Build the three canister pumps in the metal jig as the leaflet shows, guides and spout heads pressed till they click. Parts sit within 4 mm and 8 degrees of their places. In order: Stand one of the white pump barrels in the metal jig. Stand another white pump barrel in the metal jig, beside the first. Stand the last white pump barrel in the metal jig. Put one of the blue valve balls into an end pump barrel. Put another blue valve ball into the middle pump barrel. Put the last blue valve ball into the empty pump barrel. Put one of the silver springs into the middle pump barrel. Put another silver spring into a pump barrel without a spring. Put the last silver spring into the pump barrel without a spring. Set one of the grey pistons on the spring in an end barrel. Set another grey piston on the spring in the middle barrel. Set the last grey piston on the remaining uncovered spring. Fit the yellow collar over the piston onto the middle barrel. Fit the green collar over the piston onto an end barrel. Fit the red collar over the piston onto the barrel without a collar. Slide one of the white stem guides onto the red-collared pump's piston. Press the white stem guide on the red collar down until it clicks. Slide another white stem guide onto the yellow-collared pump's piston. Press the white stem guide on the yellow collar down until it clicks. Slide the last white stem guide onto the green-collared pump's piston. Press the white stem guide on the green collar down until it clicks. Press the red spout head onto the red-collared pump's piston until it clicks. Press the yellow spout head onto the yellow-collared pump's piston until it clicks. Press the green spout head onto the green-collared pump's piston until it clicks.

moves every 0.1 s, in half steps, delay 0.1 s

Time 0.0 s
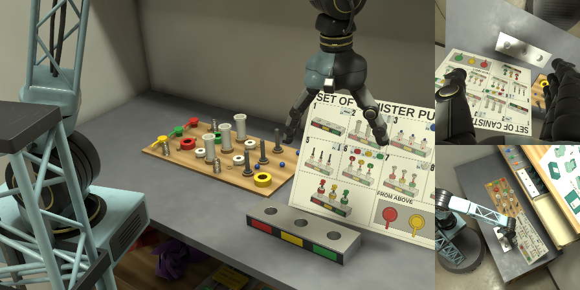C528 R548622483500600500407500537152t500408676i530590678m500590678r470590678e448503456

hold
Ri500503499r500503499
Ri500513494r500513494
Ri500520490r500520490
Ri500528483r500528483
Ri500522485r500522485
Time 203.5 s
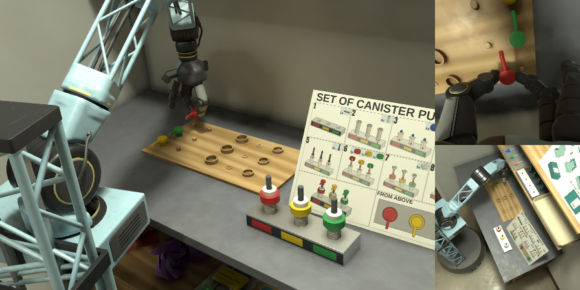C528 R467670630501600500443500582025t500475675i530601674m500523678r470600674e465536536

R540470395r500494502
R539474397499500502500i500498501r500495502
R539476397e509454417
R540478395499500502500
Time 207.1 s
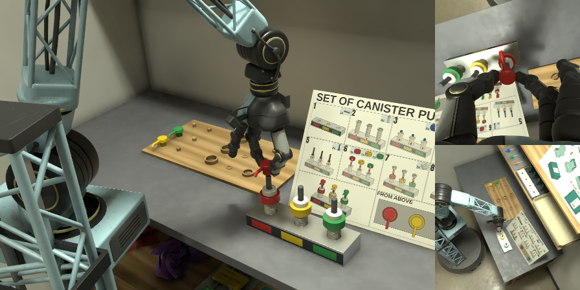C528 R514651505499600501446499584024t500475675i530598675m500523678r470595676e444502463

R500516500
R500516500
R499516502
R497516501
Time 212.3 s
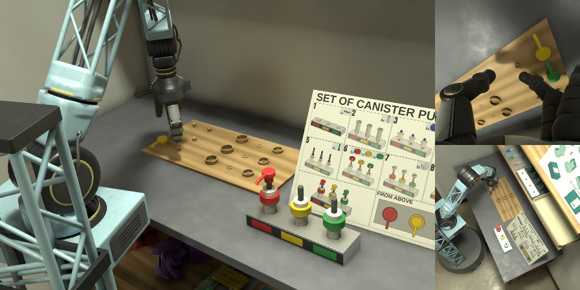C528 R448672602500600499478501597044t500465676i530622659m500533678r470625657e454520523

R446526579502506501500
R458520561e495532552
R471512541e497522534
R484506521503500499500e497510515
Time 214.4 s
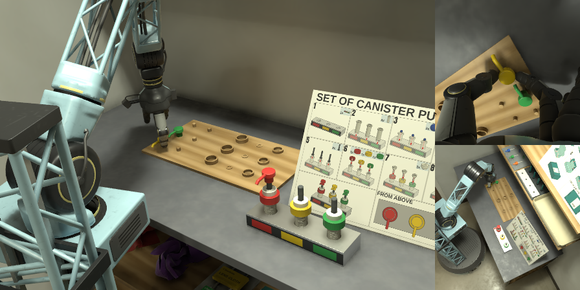C528 R438683615500600500475500597029t500472676i530625657m500524678r470625657e453531538

Rt500510497i500496503m500484494r500498502
Rt500518493i500493506m500471487r500494505
Rt500524490i500492506m500464483r500491508
R500496500i500492506r500492507
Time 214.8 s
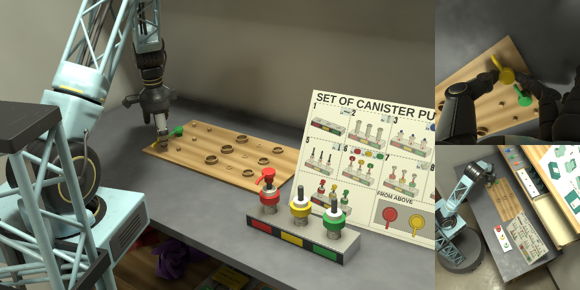C528 R438683615500600500475500597025t500474675i530620661m500522677r470621660e453531538

R502484501t500523491i500492506r500492506
R505468496i500492505r500492506
R515446481i500492505
R529432464i500492505m500464483r500498501
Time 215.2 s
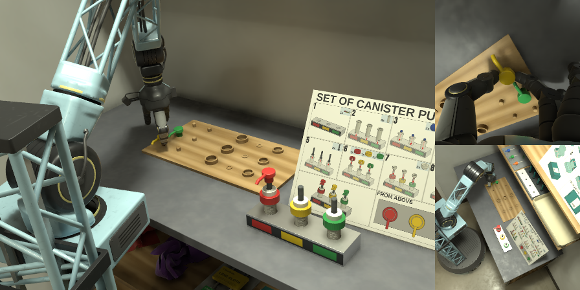C528 R438679614500600500475500597025t500474675i530610668m500522677r470609670e452527534

R546430444i500492505
R560442427i500492504
R568452418i500492504r500497502
R572460413i500493504r500495503e511462414
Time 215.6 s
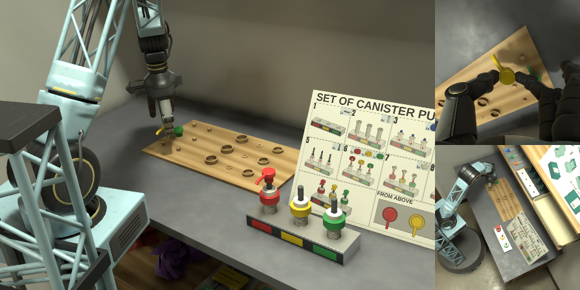C528 R448667602500600501475499597025t500474675i530601673m500522677r470608670e453517517

R572466413499502502500
R573472411
R573474411
R573476411i500499500r500498501
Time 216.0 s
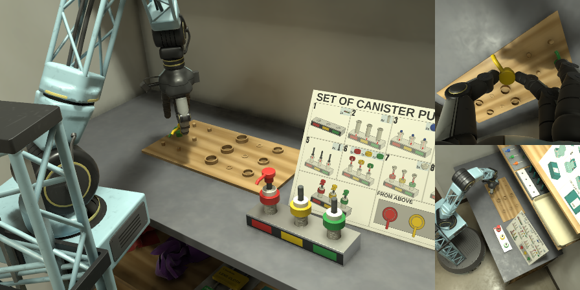C528 R462660585500600501475499597025t500474675i530595676m500522677r470603673e453510501

R573478411
R574480410
R574480410
R574480410500502500500r500498501
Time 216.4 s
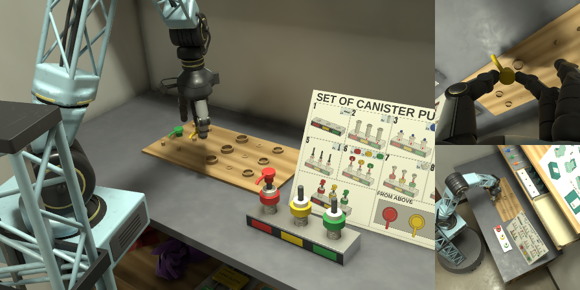C528 R477656566500600501475499597025t500474675i530594676m500522677r470602674e450506487

R573480411
R571480410
R571482410e489490455
R574482410
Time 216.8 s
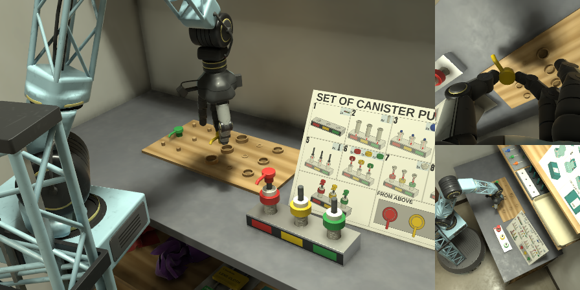C528 R491652548500600501476499597025t500474675i530594676m500522677r470600674e446503477

R575482408
R574482410
R571484410
R574486410500502500500
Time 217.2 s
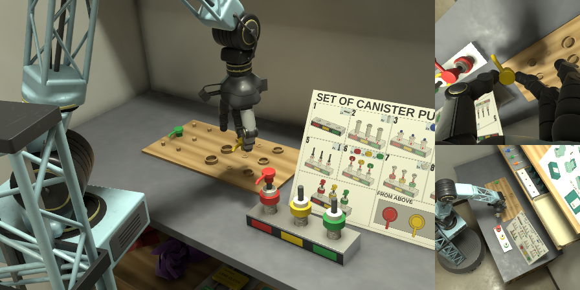C528 R506649530500600501476499597025t500474675i530594676m500522677r470600674e445502470

R574488410
R573488411
R568492415
R558498426
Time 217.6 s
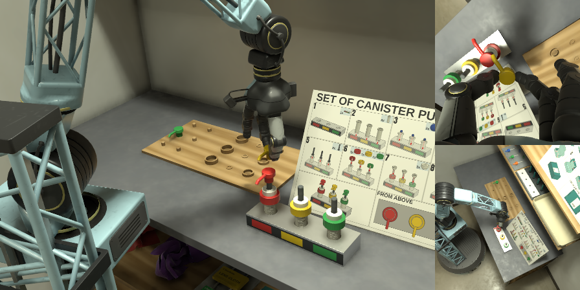C528 R520646512499600502477498597025t500474675i530594676m500522677r470600674e447502465

R541506448
R523510472
R509508489
R502502497
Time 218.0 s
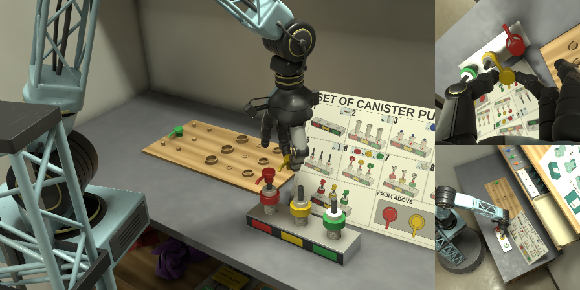C528 R528647503499600502477498597025t500474675i530594676m500522677r470600674e451504462

hold
hold
R501502491
R505502482
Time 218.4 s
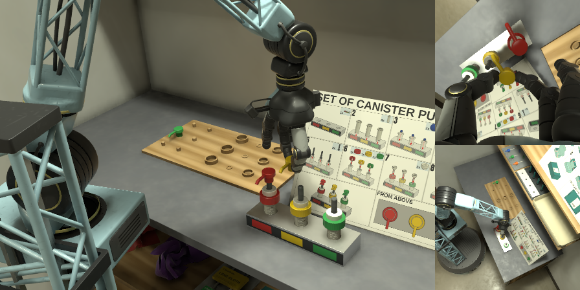C528 R528647503500600501477499597025t500474675i530594676m500522677r470600674e450504462

R509504465e504502483
R512506453
R512510453
R508512462
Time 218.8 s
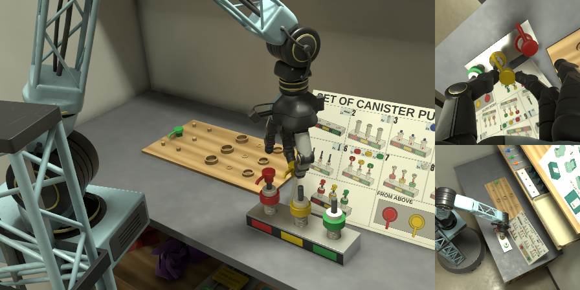C528 R530648495500600501477499597025t500474675i530594676m500522677r470600674e451504459

R503514481
R500516493
R500518500
R500518500
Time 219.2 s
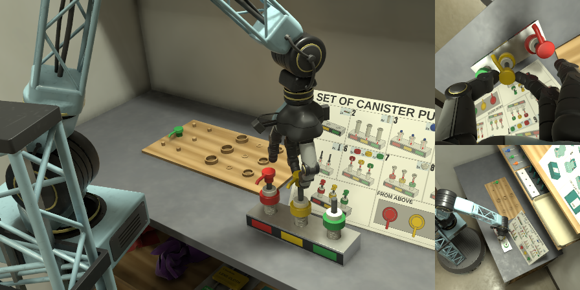C528 R531651491500600502477498597025t500474675i530594676m500522677r470600674e453505458

R500516500
R498518499
R499520502
R500518500
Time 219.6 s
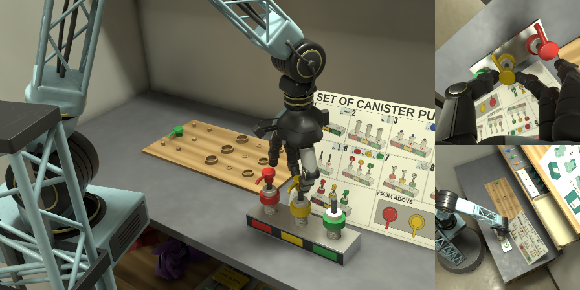C528 R531654491500600501477499597024t500474675i530594676m500522677r470600674e455505458

R498516499
R498514499
hold
hold
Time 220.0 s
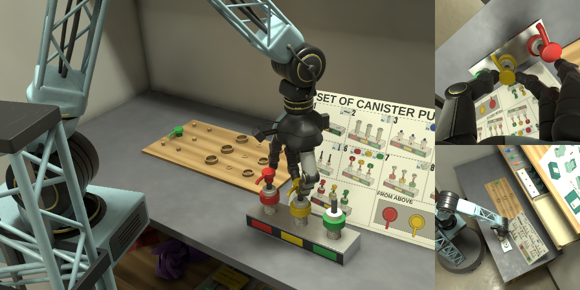C528 R531655491500600501477499597024t500474675i530594676m500522677r470600674e456506458

hold
R500502500t500512496m500481493
R500498500t500499500m500499500
R500498500m500501500
hold
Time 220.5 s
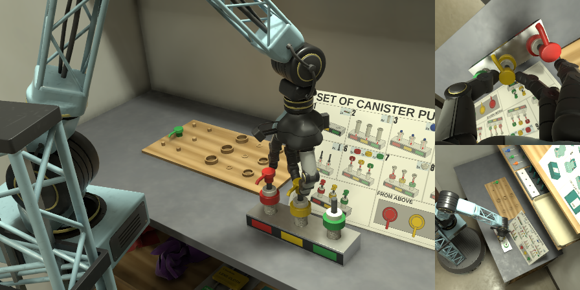C528 R531655491500600501477499597029t500472675i530594676m500524678r470600674e456506458

Rt500500499
Rt500499500m500500499
Rt500495500i500502499m500504500r500502499
R500496500t500496500i500507497r500506497
R500484500t500493500i500514493m500507500r500512493
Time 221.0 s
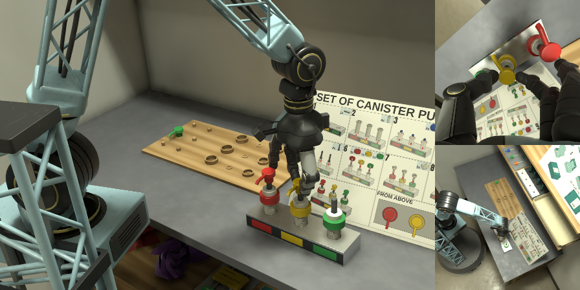C528 R531655491500600501477499597033t500470675i530595676m500527677r470601674e456506458

R500468500t500496501i500519489r500516489
R500446500i500518489m500504500r500514490
R498438503500504500500i500515489r500512490
R493448510499510502500i500510492r500508493
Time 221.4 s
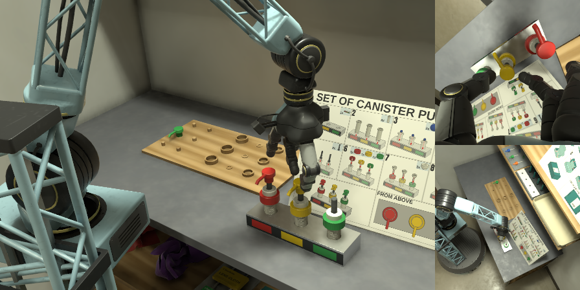C528 R531647491500600501477499597043t500465676i530616664m500532677r470617663e448503459

R488470521499520502500r500505495
R479490539499528502500i500504497r500503497
R468502556500536500500
R458508571500538500500
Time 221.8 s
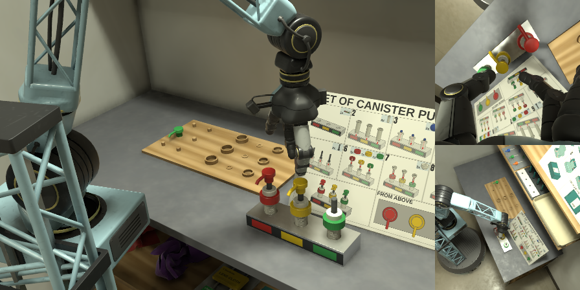C528 R528642497500600501492499600044t500465676i530624657m500532678r470624657e444502463

R454514580500538500500
R449518589500538500500i500501499
R445520595500538500500i500502498
R443522597500534500500e510504525
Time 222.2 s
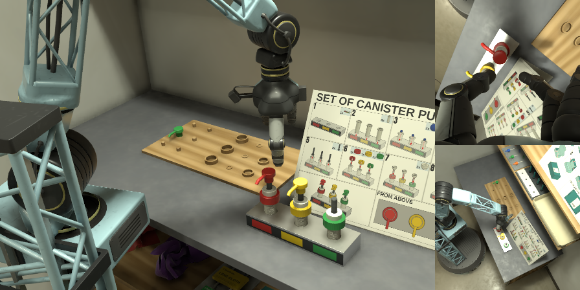C528 R518645513500600500520500598044t500465676i530623659m500532678r470624657e443501469

R443524597502532501500e517506525
R445524595502532501500e518508531
R443524597502530501500e516508537
R445524595500528500500e520510539
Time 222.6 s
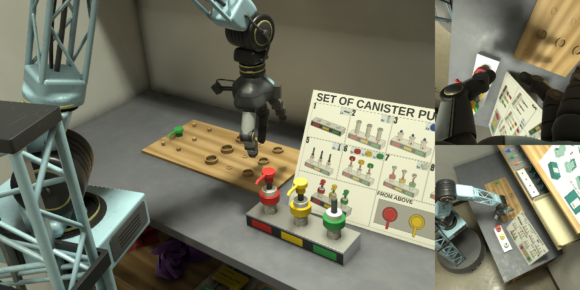C528 R507650533500600500542500591044t500465676i530623659m500532678r470624657e447503475

R446524589500528500500
R451522582501532498500
R454522577503536499500
R456520574503538499500
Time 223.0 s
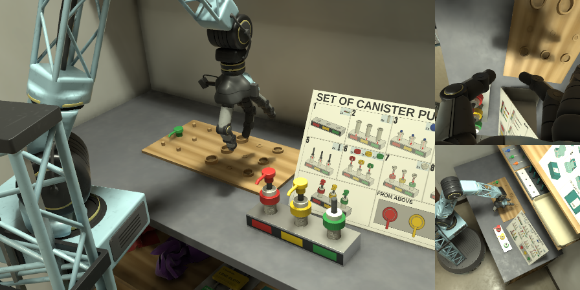C528 R497654550501600500561500580044t500465676i530623659m500532678r470624657e450505484

R457520572502538501500
R456520574500538500500
R456520574500538500500
R456522574501538498500
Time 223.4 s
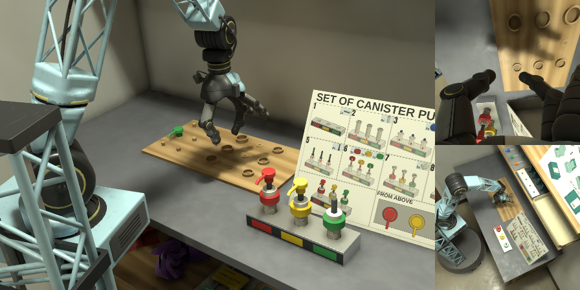C528 R488658565500600500580500560044t500465676i530623659m500532678r470624657e452508495

R458520575501538498500
R455522576500540500500
R454520577502538501500e500522558
R454522577501538498500e498522558
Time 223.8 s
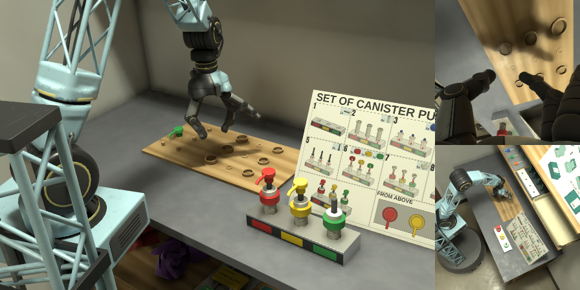C528 R479663580500600499593500536044t500465676i530623659m500532678r470624657e452512507

R454522577501538498500
R452522583501538498500
R450524584503538499500
R447524587501538498500
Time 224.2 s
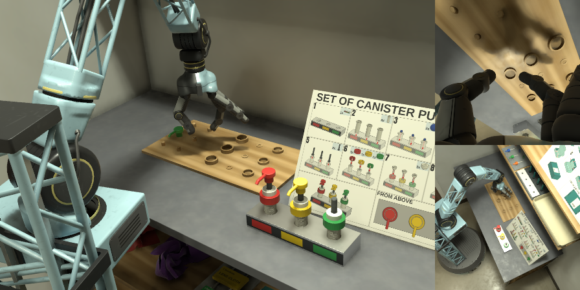C528 R470667597500600499600500510044t500465676i530623659m500532678r470624657e449518521

R445526591501538498500
R445526595501536498500
R447526592503534499500
R448522586503530499500
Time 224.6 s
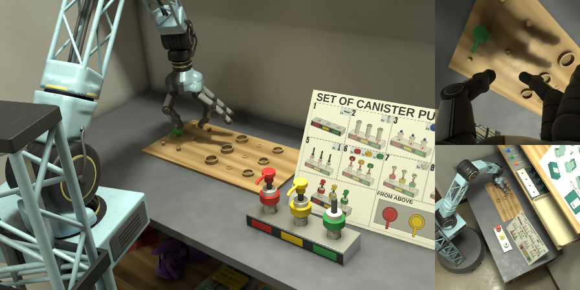C528 R459672615500600499599500483044t500465676i530623659m500532678r470624657e443525536

R455520576503524499500e479536553
R469514554501516498500
R482510531500510500500
R493504514
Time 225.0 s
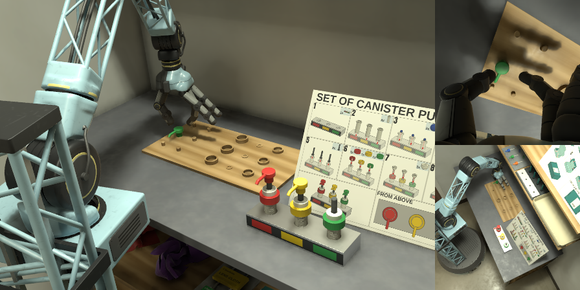C528 R451676629500600499595499468044t500465676i530623659m500532678r470624657e440531545

hold
hold
hold
R496506495
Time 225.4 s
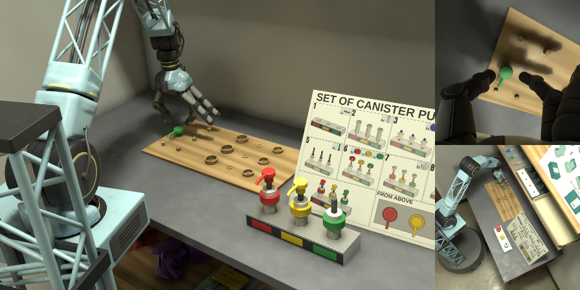C528 R451676630500600499594500467044t500465676i530623659m500532678r470624657e440532545

R493514493
R493524493
R496530495t500502500i500502498m500499500
R499528497t500505500m500496500
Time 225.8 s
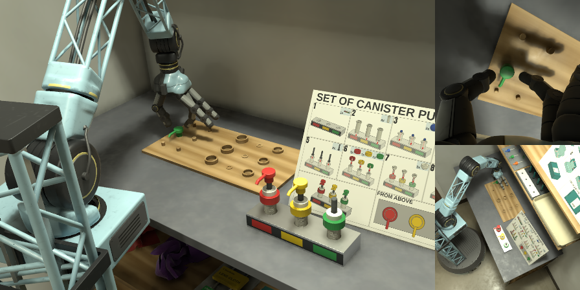C528 R449680629500600499594500467044t500465676i530623659m500532678r470624657e440533547

R500522500
Rt500505500m500496500
Rt500505500m500496500
Rt500505500
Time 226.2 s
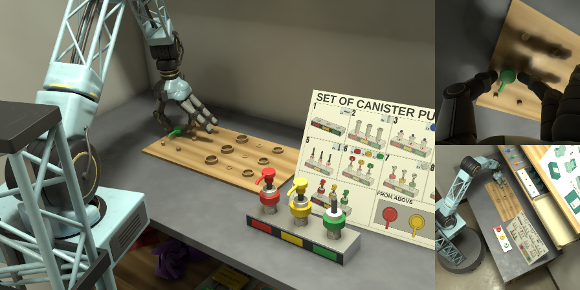C528 R449683629500600499594500467035t500470676i530622660m500528677r470624657e440534548

Rt500505500m500496500
Rt500505500
Rt500501500m500500501
Rt500508497i500501499m500486496r500497503
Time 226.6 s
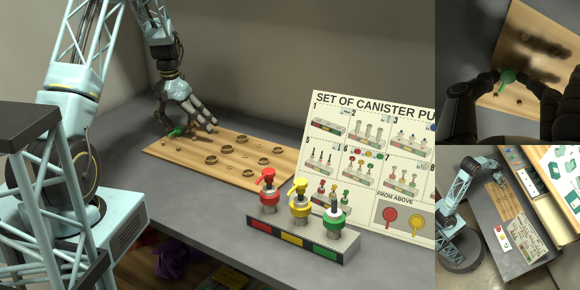C528 R449683629500600499594500467028t500474676i530622660m500526678r470624657e440534548

Rt500517493i500497502m500473489r500495505
Rt500523490i500494505m500464483r500492506
R500494500i500492506r500492506
R502482501t500524491i500494504m500465484r500492506
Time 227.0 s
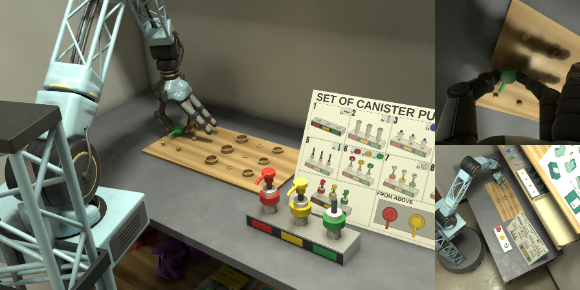C528 R449683629500600499594500467024t500476675i530615665m500524677r470618663e440534548

R505460492i500496503r500492505
R513438477i500499501r500492505
R522428452r500492505
R531432427t500523490m500464483r500492505
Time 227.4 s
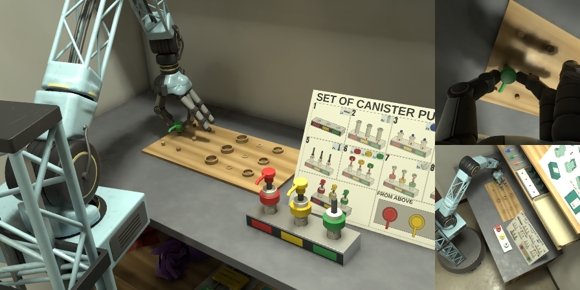C528 R451674626500600500594500467024t500477675i530608670m500524677r470608669e439527540

R542444410500500500500r500492505e512444417
R546454401r500491504
R548464398
R546470397i500499500r500495502
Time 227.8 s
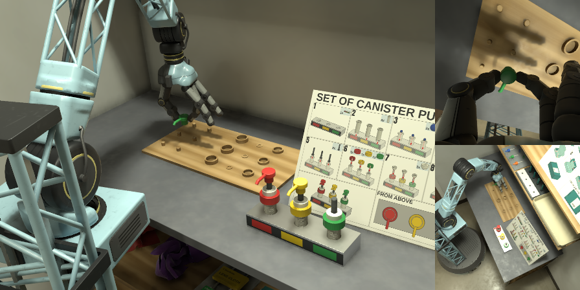C528 R459664608501600501594500467024t500477675i530608670m500524677r470598675e440516523

R548474398
R549476396
R549478396i500495503
R549480393i500493504
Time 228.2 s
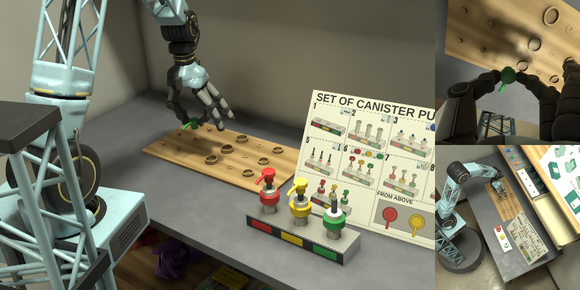C528 R469659587501600501594500467024t500477675i530607670m500524677r470595676e439509508

R550482394
R552482395
R553480398i500497501
R554480399
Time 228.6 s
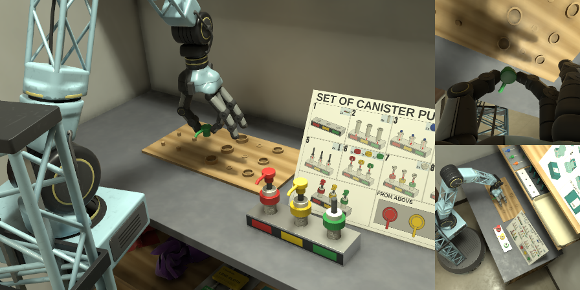C528 R479655566501600501594499467024t500477675i530600674m500524677r470595676e437504495

R557480399
R559482400i500497501
R560482401
R562482402
